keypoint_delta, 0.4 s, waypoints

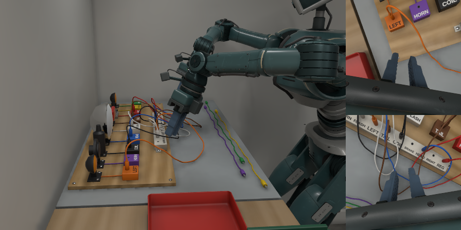R 32 349 1345, -40 91 -9, -66 -22 72, 21. L -3 348 942, -41 91 -5, 45 24 86, 21. Base. Camera 494, 0 30 95, 100 0 0

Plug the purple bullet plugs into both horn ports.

R527487569553514572537510551 L551489544565512446544508464 B500500500
